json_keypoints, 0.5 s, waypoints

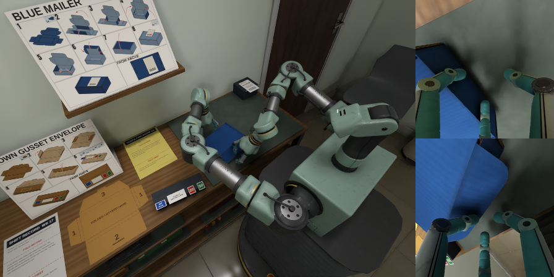R 377 61 51, 33 24 -91, -93 -7 -35, 33, tips 0 -20 144, 23 13 147, -23 13 147. L 594 89 57, -5 -1 -100, 100 7 -5, 74, tips 0 45 146, 39 -22 146, -39 -22 146. Base. Camera 10 487 862, 52 -36 -77, -63 -77 -6
{"right": {"points": [337.4, 31.8, 160.3, 401.2, 62.3, 59.8, 351.9, 58.7, 41.3], "thumb": [0.0, -20.5, 144.5], "index": [22.8, 12.9, 146.7], "middle": [-23.0, 13.3, 146.9]}, "left": {"points": [600.5, 89.9, 176.7, 641.2, 92.8, 54.5, 547.7, 85.8, 59.3], "thumb": [0.0, 45.4, 146.3], "index": [38.8, -22.2, 146.3], "middle": [-39.0, -21.7, 146.5]}, "base": [0.0, 0.0, 0.000]}

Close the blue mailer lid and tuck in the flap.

{"right": {"points": [359.2, 33.5, 256.4, 397.6, 61.5, 141.4, 331.7, 57.3, 137.4], "thumb": [0.0, -38.6, 149.9], "index": [23.1, 13.0, 146.8], "middle": [-23.3, 13.6, 147.0]}, "left": {"points": [601.1, 89.8, 176.5, 642.0, 92.6, 54.3, 548.0, 85.8, 59.1], "thumb": [0.0, 45.5, 146.3], "index": [39.4, -22.0, 146.2], "middle": [-39.0, -24.0, 146.5]}, "base": [0.2, 0.0, 0.000]}
